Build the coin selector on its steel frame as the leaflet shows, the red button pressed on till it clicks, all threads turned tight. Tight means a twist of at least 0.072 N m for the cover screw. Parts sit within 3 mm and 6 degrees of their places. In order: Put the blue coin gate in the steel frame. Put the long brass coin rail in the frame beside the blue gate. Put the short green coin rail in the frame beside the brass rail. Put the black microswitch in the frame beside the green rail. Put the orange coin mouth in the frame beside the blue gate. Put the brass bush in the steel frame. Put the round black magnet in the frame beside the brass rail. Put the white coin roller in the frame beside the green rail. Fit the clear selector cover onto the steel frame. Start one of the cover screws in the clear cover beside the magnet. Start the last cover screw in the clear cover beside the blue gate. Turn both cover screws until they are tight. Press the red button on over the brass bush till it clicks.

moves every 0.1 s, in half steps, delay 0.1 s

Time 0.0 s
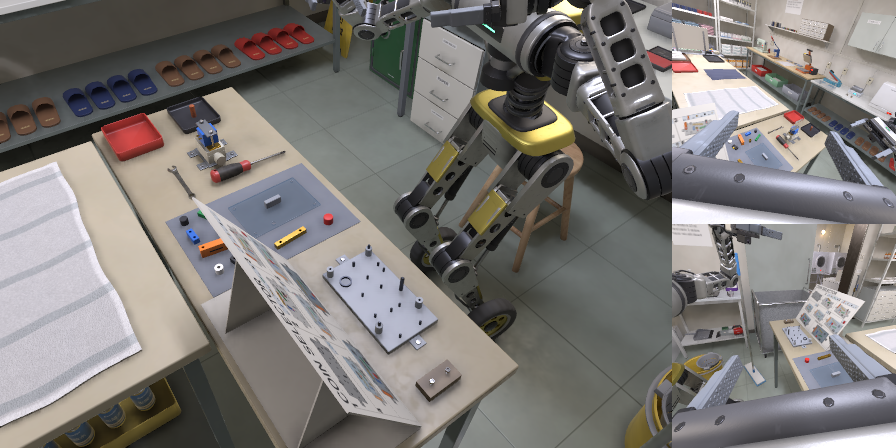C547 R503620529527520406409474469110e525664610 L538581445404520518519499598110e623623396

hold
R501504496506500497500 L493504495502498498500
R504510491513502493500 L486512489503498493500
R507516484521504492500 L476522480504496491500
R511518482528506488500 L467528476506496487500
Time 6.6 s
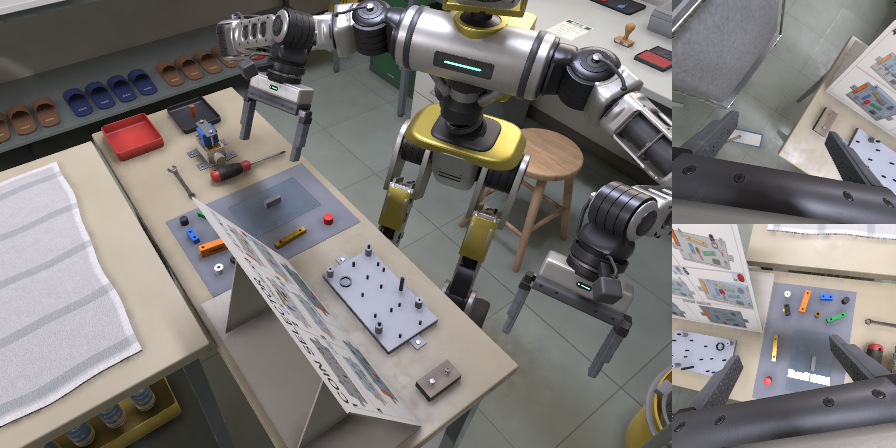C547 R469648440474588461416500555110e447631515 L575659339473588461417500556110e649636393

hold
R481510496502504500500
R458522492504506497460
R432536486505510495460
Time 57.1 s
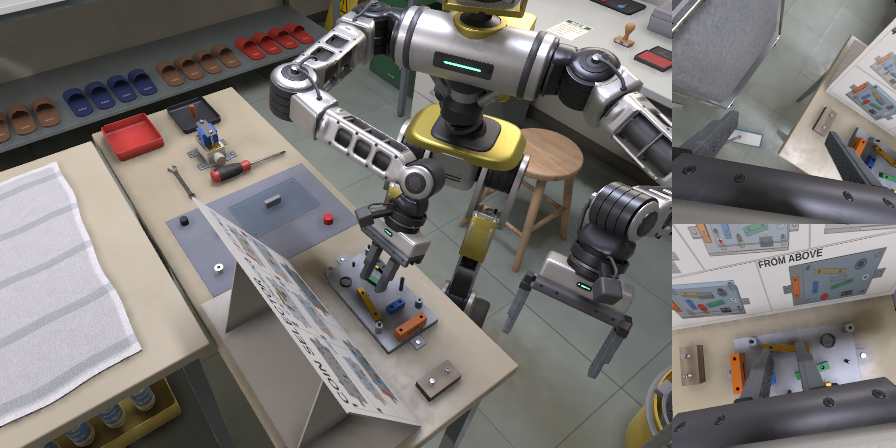C547 R515683388466590472437501577029e482623449 L575659339473588461418500557110e649637393

R414498571502490500500
R414500569502492500500e420488584
R415502565502492500500e429490589
R412502564502490500500e437492596
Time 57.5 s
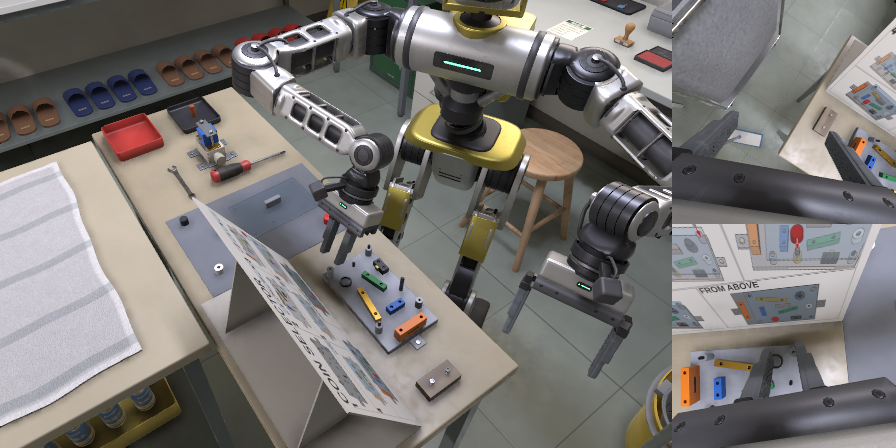C547 R494682405469590469431501572029e459621471 L575659339473588461418500557110e649636393

R410502562502490500500
R410502560502492500500
R409504558502492500500
R407506555500492500500
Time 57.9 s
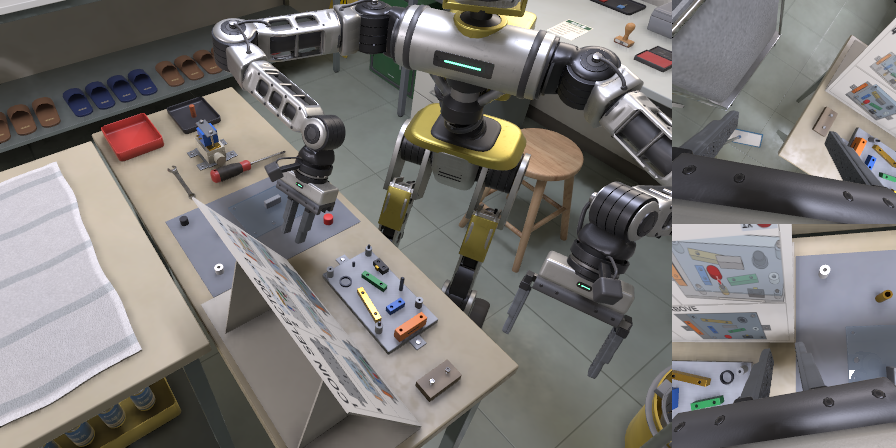C547 R477683417471590468426500568029e451620487 L575659339473588461418500557110e649636393

R404508553500492500500
R404510551502490500500
R403510545502490500500
R402512539500492500500e502500573 Le500502500
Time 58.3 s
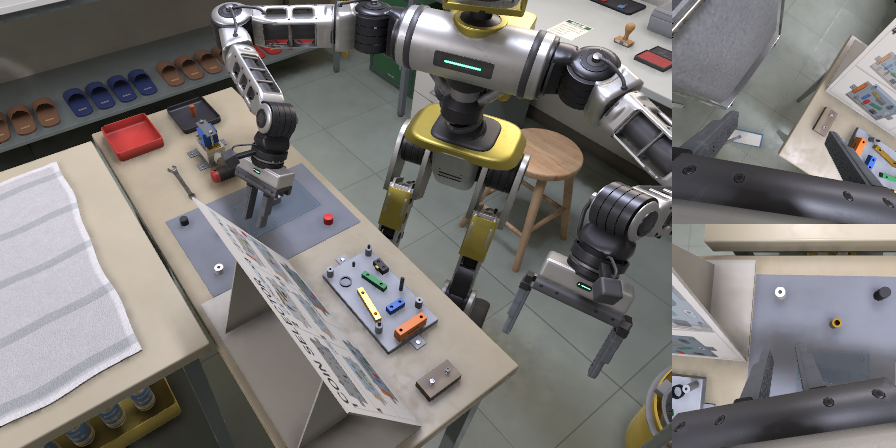C547 R456684428474591467422500562029e446622510 L575659339473588461418500557110e649636393

R409520534500492500500e504500554
R421524525500492500500
R452528515
R481528506
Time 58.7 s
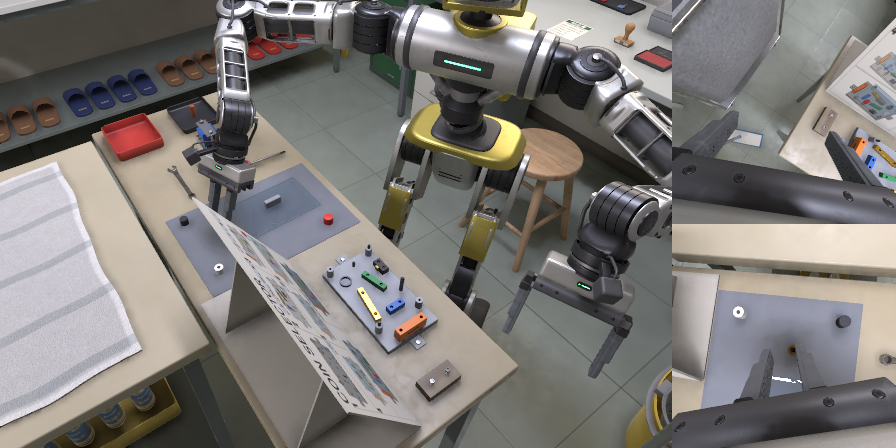C547 R438690435476591465418501558029e447623524 L575659339473588461418500557110e649636393

R496516501
R502506500
hold
hold
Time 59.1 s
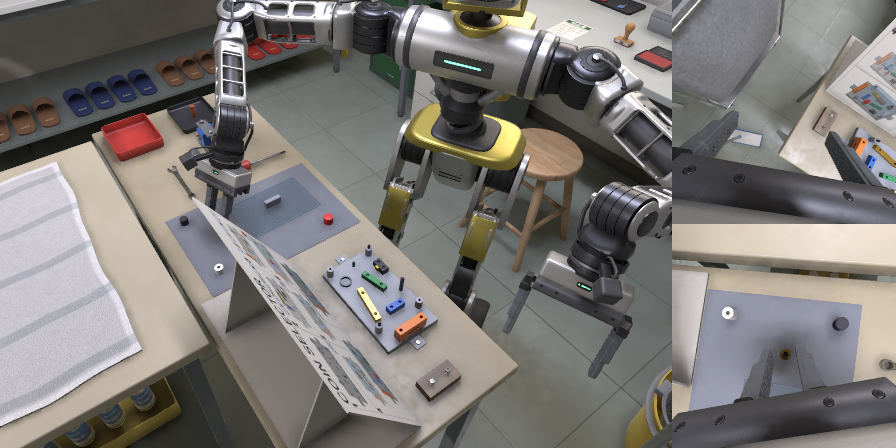C547 R437692435476591465418500558029e447623523 L575659339473588461418500557110e649636393

R502510500
R502522502
R502528502
R502526500
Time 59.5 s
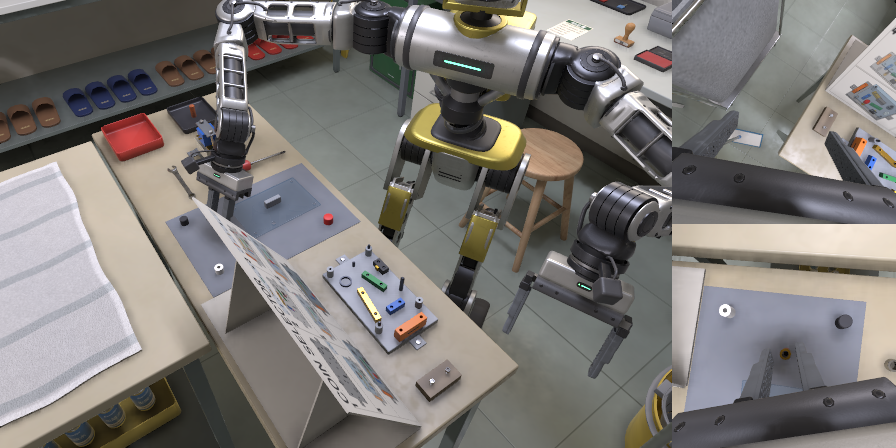C547 R438695435476591466418500558029e447624523 L575659339473588461418500557110e649636393

R500522500
R498516500
R500510500
hold
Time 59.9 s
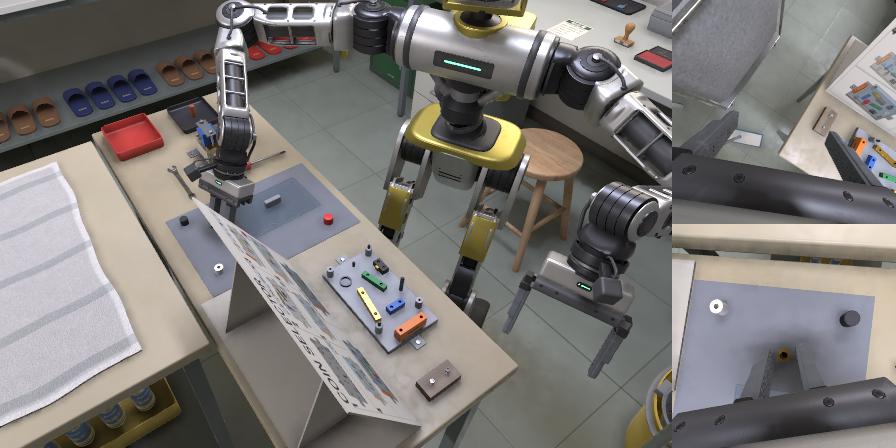C547 R438699435476591465418500558029e447625522 L575659339473588461418500557110e649636393

R500502500
R500500500502498502471
hold
R500500500500500500500
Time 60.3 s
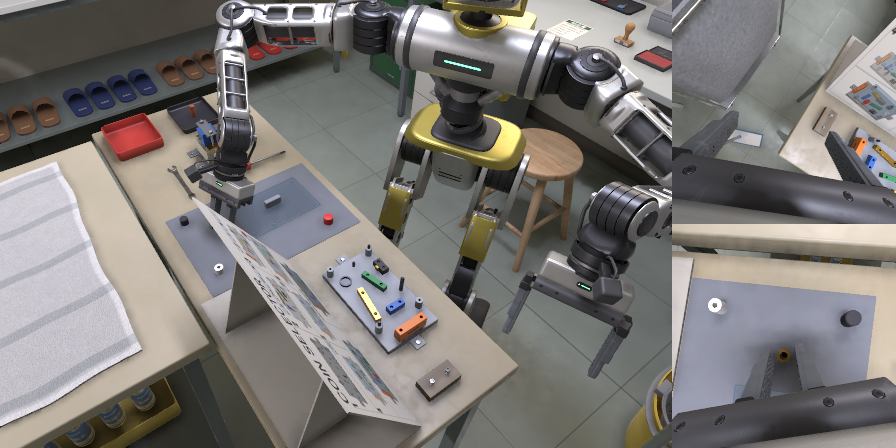C547 R438699435476591466418499557014e447625521 L575659339473588461418500557110e649636393

hold
hold
hold
R500484500
R502466500
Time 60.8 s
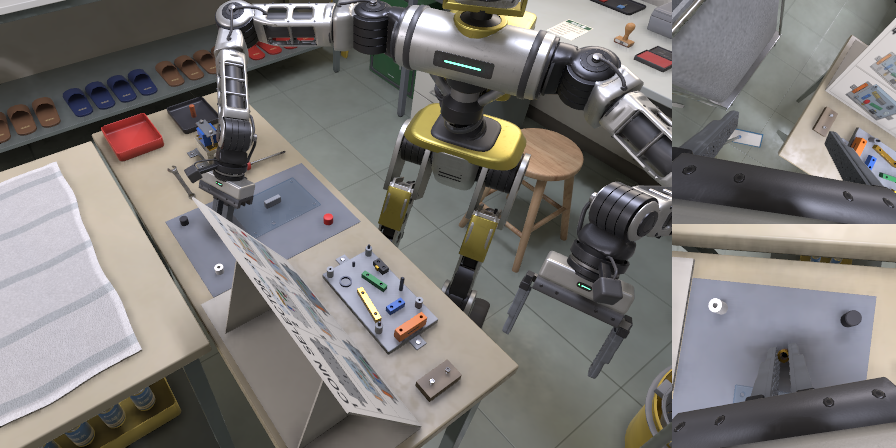C547 R438699435476591466418500557013e447625521 L575659339473588461418500557110e649636393

R515450493500496500500
R530444486500492500500
R556448475500490500500
R579458467500488500500e497484464 Le500502500
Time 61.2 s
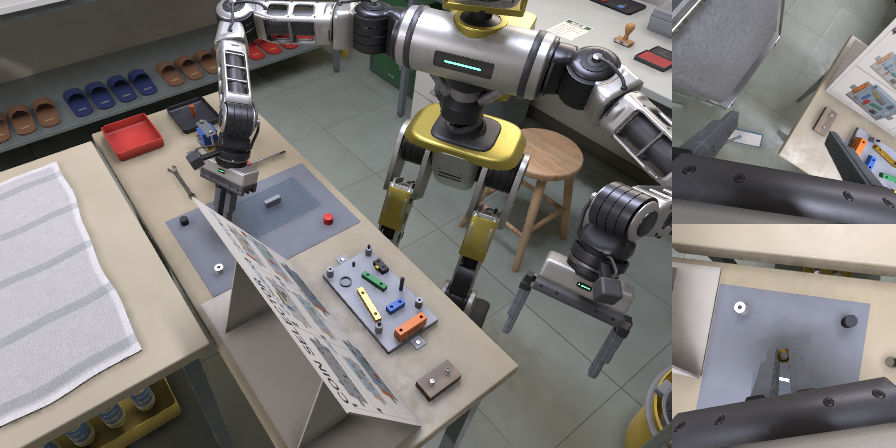C547 R444687432477591465415500553013e447623521 L575659339473588461418500557110e649636393

R590468460500486500500e497484450
R594476458500486500500e497486443
R596484459500486500500e501490433
R596488459500486500500e506492426
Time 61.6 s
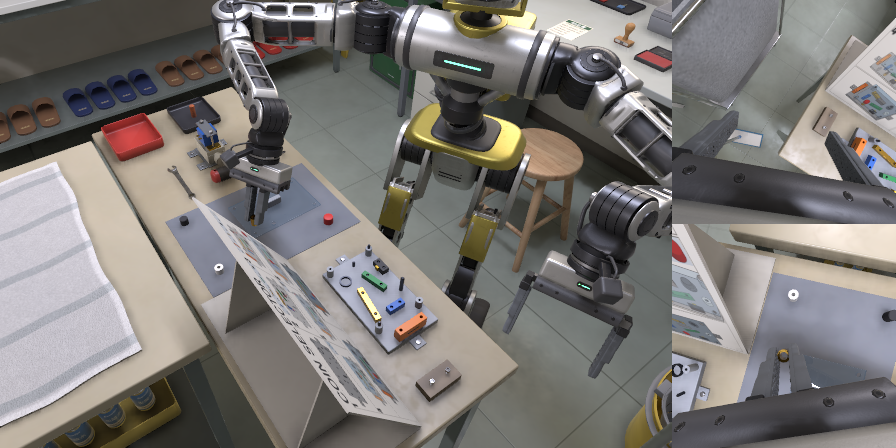C547 R462682424480591463411499545013e446620513 L575659339473588461418500557110e649636393

R596490457500486498500e510492423
R596490459500486498500
R596494459500486500500
R596496459500486500500
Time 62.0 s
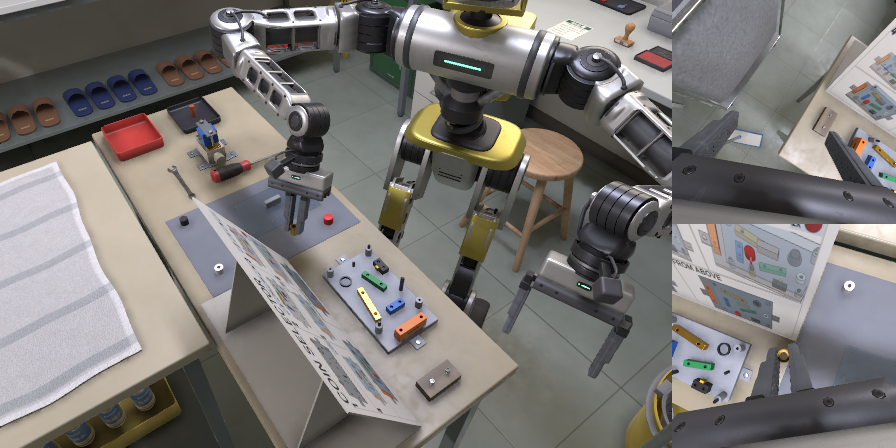C547 R485680414485591461406499535013e449619492 L575659339473588461418500557110e649636393

R596498457500486498500e534492414
R596498457500486500500e539496415
R596500459500486500500e547500416
R596504459500486498500e550504421
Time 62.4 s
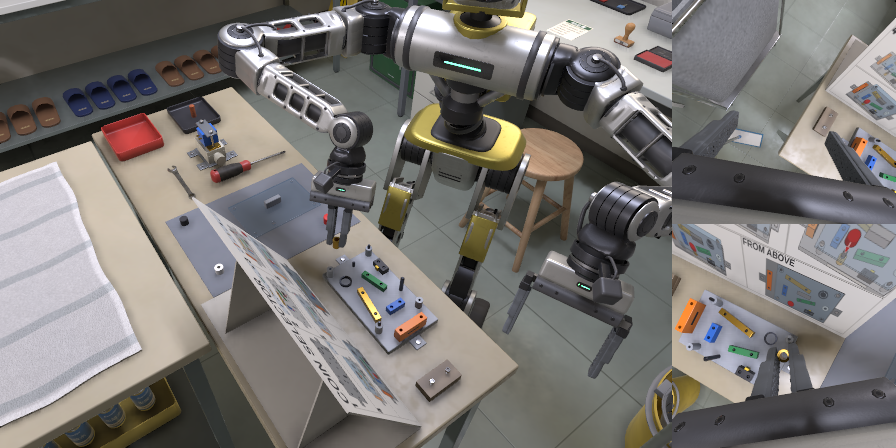C547 R504679406488591460403499526013e455618478 L575659339473588461418500557110e649637393

R596506459500486500500e557504424
R594508460498486500500e560504430
R585514463498486500500
R572520470500488498500
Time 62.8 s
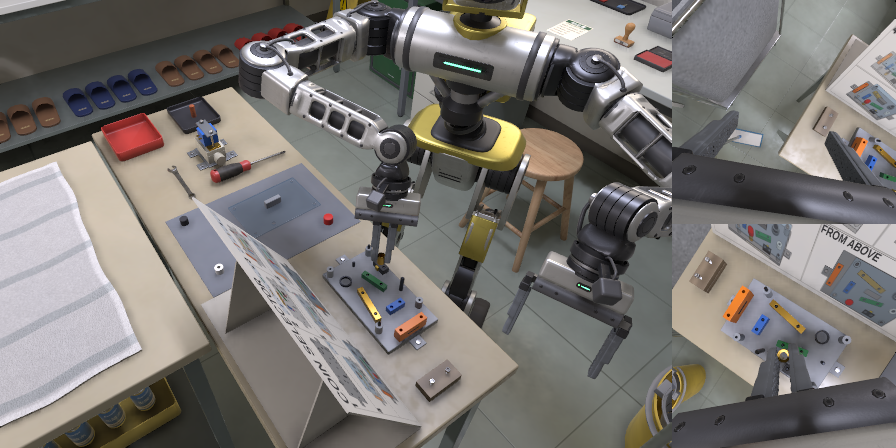C547 R524681398493591459401499516013e467619461 L575659339473588461418500557110e649637393

R546526483500492498500
R517524493
R502514498
hold
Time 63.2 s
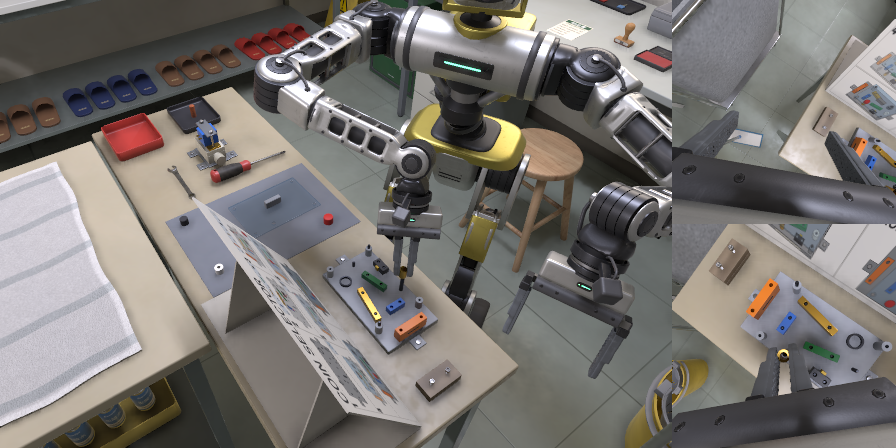C547 R532686394495591458401500511013e474623454 L575659339473588461418500557110e649637393

R500500500
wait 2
R500502502
R502504502500500502500
R502506500
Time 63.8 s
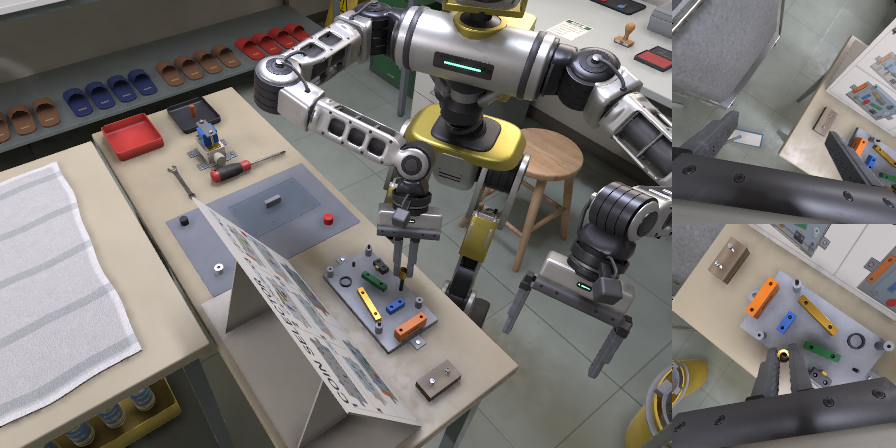C547 R532687395495591458401500511013e474623454 L575659339473588461418500557110e649637393

R500508500
R500512500
R500514500
R500516500
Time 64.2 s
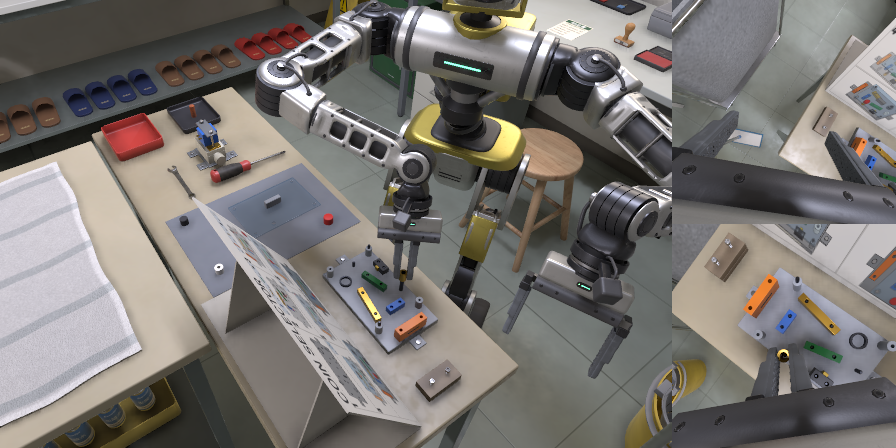C547 R533689395494591459401499511013e475624454 L575659339473588461418500557110e649637393

R500518500
R500516500
R500516500
R500516500
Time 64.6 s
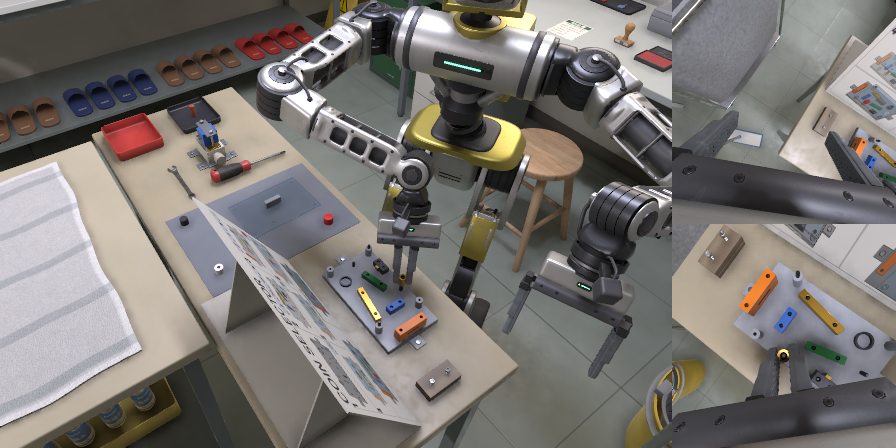C547 R533692395494591458401499511013e475626454 L575659339473588461418500557110e649637393

R500516500
R500516500
R500514500
R500510500
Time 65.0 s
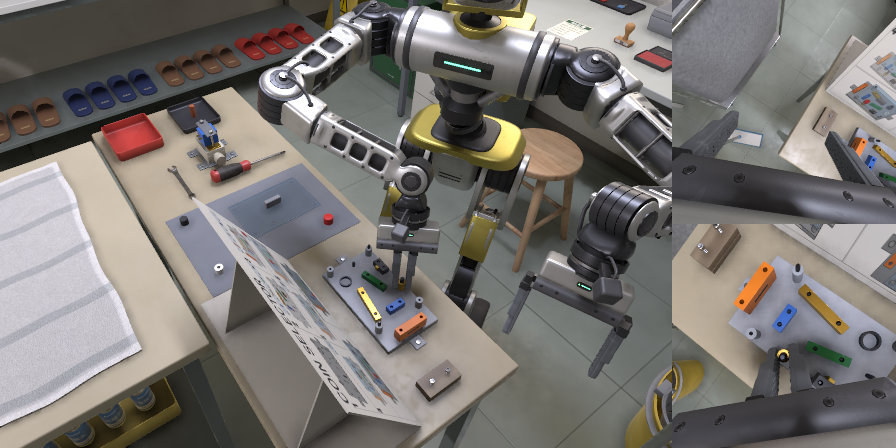C547 R532696395494591459401499511013e476628453 L575659339473588461418500557110e649637393

R500506500
hold
hold
hold
R500500500500500500510
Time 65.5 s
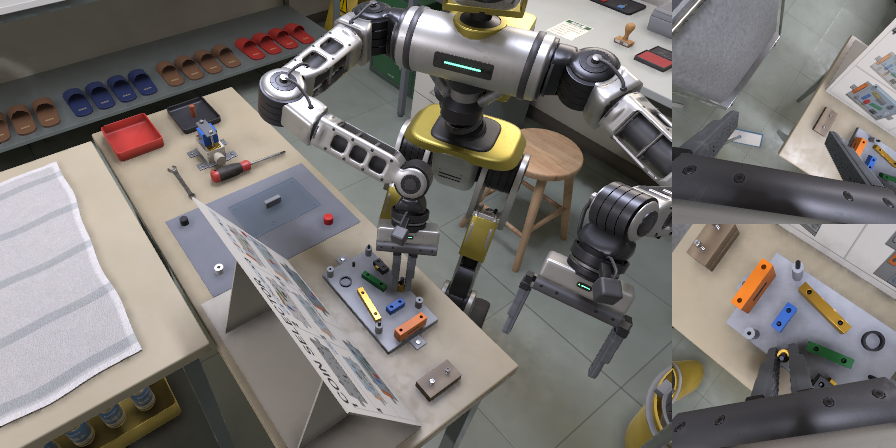C547 R532697394494591459401499511013e476629453 L575659339473588461418500557110e649637393

R500500500500500500509
hold
hold
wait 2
R500484500
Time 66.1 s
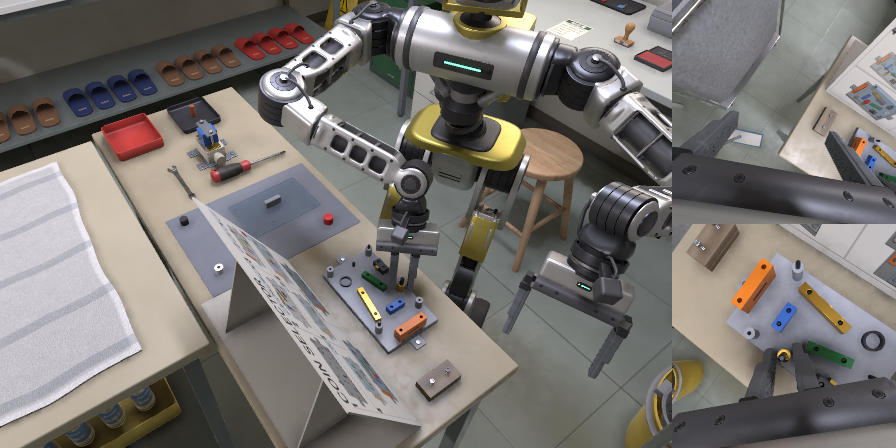C547 R532697394494591459401499511022e476629453 L575659339473588461418500557110e649637393

R500466500
R498452502
R491450504500502500507
R458458516500508500500e468468526
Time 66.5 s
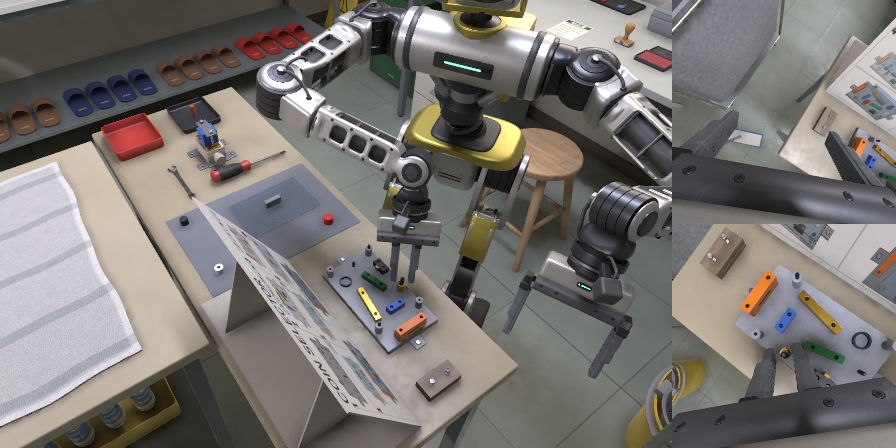C547 R532689395495591458401499511022e475625454 L575659339473588461418500557110e649637393

R424470529500512500500e446472549
R406482538500516500500
R402490541500516500500
R402492539500516500500
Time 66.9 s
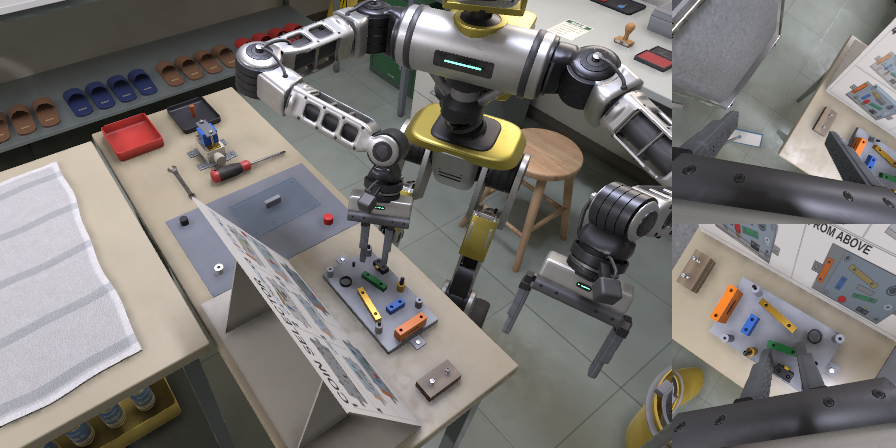C547 R516683401491591459402499521029e465620463 L575659339473588461418500557110e649636393

R400494540500516500500
R400496540500516500500e453492584
R400498542500516500500e461492585
R400498542502516500500
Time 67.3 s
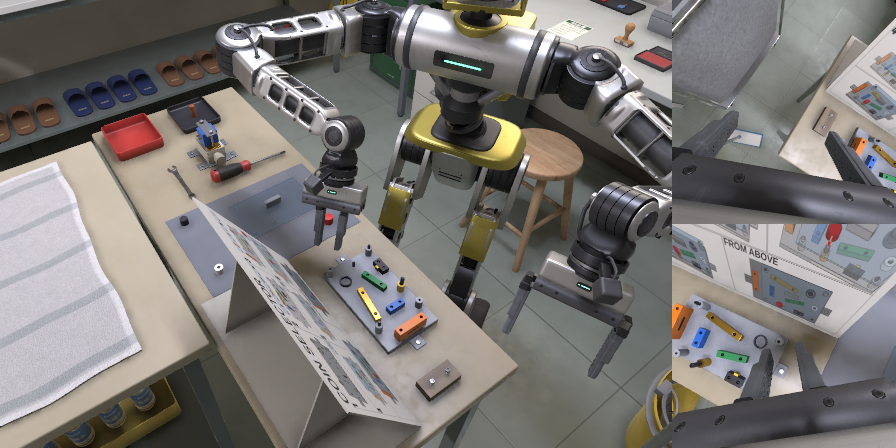C547 R492682411486591460406500534029e452619485 L575659339473588461418500557110e649636393

R400498540502516500500
R400500540500516500500
R402502541500516500500
R402502541500516502500
